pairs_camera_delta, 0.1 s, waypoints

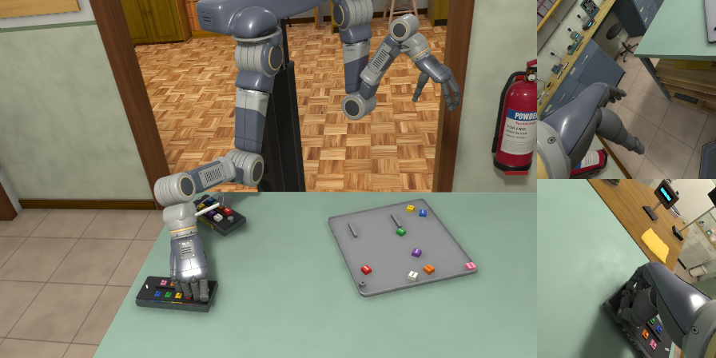R -140 250 1015, 12 82 56, 19 53 -83, 6, tips 17 32 106, 18 62 108, 6 44 74, -10 41 66, -21 39 59. L 494 -230 1381, 12 82 56, -72 -31 62, 96, tips 15 12 123, 21 -106 124, 4 -106 125, -13 -107 122, -28 -104 102. Base. Camera 775, -12 -82 -55

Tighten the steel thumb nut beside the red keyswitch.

R: position x=+0 y=+0 z=+1 grip=-5 thumb thumb_x=+1 thumb_y=+4 thumb_z=-3 index index_x=+1 index_y=-8 index_z=-4 middle middle_x=+0 middle_y=+0 middle_z=-1 ring ring_x=+0 ring_y=+0 ring_z=+0 little little_x=+0 little_y=-1 little_z=+0 | L: position x=+0 y=+0 z=+0 rotation rx=-0.1 ry=+0.0 rz=+0.0 | base forward=+0 left=+0 turn_left=+0.0
